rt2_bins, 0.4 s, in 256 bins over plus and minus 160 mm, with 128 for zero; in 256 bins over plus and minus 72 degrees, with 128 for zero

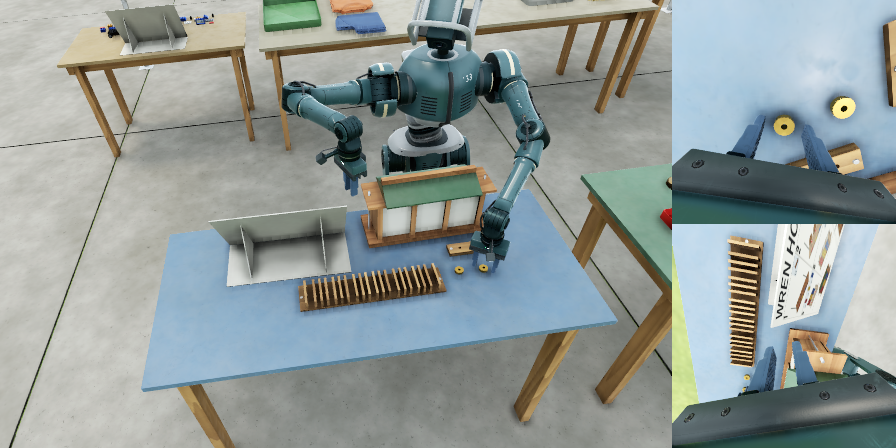R 430 -380 311, 0 0 -100, -93 -38 0, 24. L 563 32 27, 0 0 -100, -59 -81 0, 52. Base. Camera 1494 -513 1203, -72 5 -69, 13 99 -5

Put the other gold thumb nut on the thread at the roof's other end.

0 128 128 128 128 128 128 200 128 128 119 128 128 128 135 128 128 128
